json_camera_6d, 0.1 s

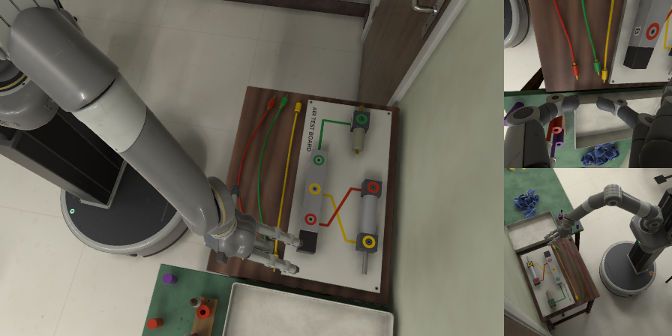R -18 194 873, 23 47 86, 95 7 -29, 27, tips 0 -26 158, 30 125 157, 0 24 160, -30 125 157. Camera 1008, -3 -34 -94
{"arm": {"position": [-0.018, 0.194, 0.873], "rotation": [0.197, -0.882, 0.429, 0.954, 0.072, -0.291], "gripper": 0.027, "thumb": [0.000, -0.026, 0.158], "index": [0.030, 0.125, 0.157], "middle": [0.000, 0.024, 0.160], "ring": [-0.030, 0.125, 0.157]}}

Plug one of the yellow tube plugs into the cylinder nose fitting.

{"arm": {"position": [-0.003, 0.204, 0.892], "rotation": [0.179, -0.815, 0.550, 0.953, 0.005, -0.303], "gripper": 0.027, "thumb": [0.000, -0.026, 0.159], "index": [0.030, 0.126, 0.156], "middle": [0.000, 0.024, 0.160], "ring": [-0.030, 0.126, 0.156]}}
